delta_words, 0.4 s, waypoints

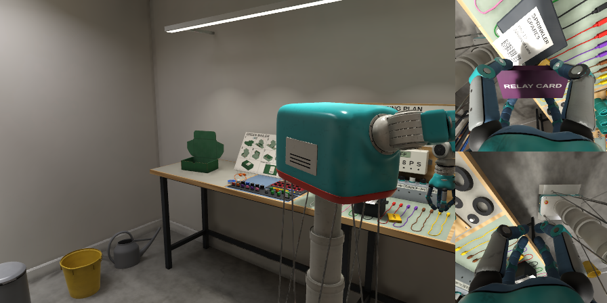R 759 442 1109, -1 100 0, -91 -1 41, 17, tips 0 -14 123, 16 0 124, 0 16 123, -16 0 124. L 684 440 1409, 0 100 -1, 41 1 91, 78, tips 0 47 123, 45 0 123, 0 -44 123, -44 0 123. Base. Camera 1454, 0 20 98, 100 2 0

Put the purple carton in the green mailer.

R left 2 down 14 away 60 ccw 3 open 71t500463499i534500500m500534500r466500500 L left 40 up 5 away 91 tipaway 0 close 15t500490499i481501497m503517497r516501498 B500500500
